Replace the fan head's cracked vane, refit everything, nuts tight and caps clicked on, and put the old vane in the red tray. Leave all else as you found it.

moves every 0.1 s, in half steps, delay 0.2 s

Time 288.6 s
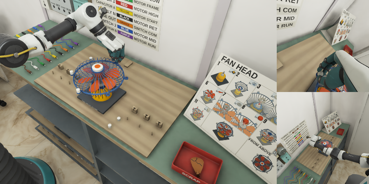C546 R477644439500600500594500466005t515533624i524554625m506552625r490543556l478542551e394601393

Rt500495500i500505500m500505500
Rt500492500i500511500m500514500r500499502l500499504
Rt500495500r500498506l500499503
Rt501500500i500506500m500507500r500500505l501498506
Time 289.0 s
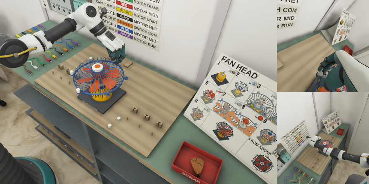C546 R477644439500600500594500466016t514528624i524560625m506559625r490542557l478541551e394601393

Rt501503500r500499503l501499503
R496492500r500500502l500500503
R496486500r500500502l500500502
R496484498r500501503
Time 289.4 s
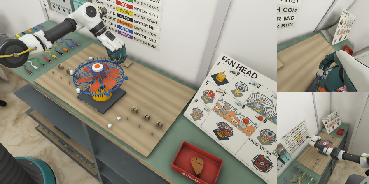C546 R476644439500600500594500466023t515528624i524566625m506566625r490540562l478540556e394601393

R498484498r500500502
R498486496r500500502l501500501
R500486496
R502488496r500499501
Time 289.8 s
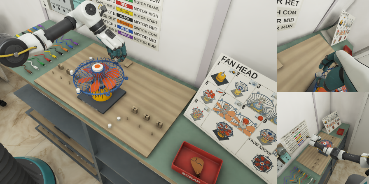C546 R477641439500600500594500466023t515528624i524566625m506566625r490541565l478540558e394601393

R504490496l500499501
R504492494
R504494494
R506494494
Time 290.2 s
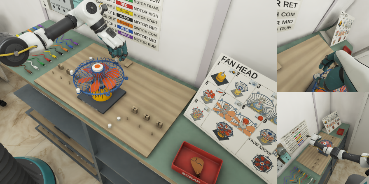C546 R478640439500600500594500466023t515528624i524566625m506566625r490540566l479539559e395600393

R506496494
R506496492
R506496494
R504498494
